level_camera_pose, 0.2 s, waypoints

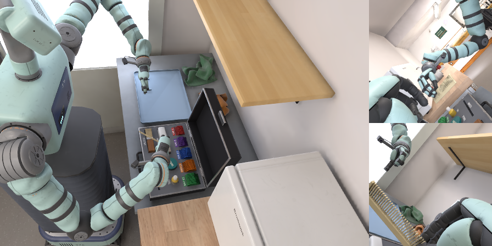R 22 884 569, 2 83 56, 29 -54 79, 0, tips 13 33 104, 18 45 105, 3 43 106. L -69 859 800, 13 85 -52, -20 53 82, 30, tips 13 -10 91, 13 -68 92, 5 -37 62. Base. Camera 1061, 9 79 60, 99 -12 0
R505721392502583556529446579000t500500500i500500500m500500500 L483715450513585448480553582030t500500500i500500500m500500500 B500500500

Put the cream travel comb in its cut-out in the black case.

R505724387506588546550457575000t500507498i500496499m500497499 L480717458511587453479548585030
